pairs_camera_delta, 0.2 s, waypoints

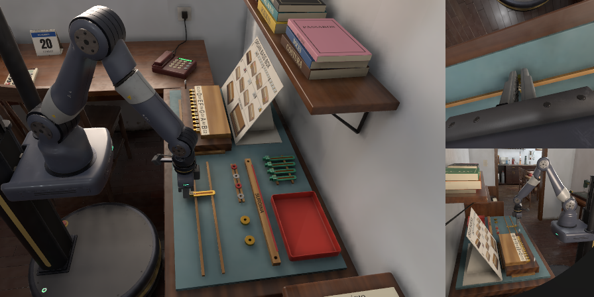R -120 145 1002, -5 73 68, -14 -68 72, 7. Base. Camera 830, 4 -73 -68

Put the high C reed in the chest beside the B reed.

position x=+0 y=-13 z=-12 grip=-7 | base forward=+0 left=+0 turn_left=+0.0
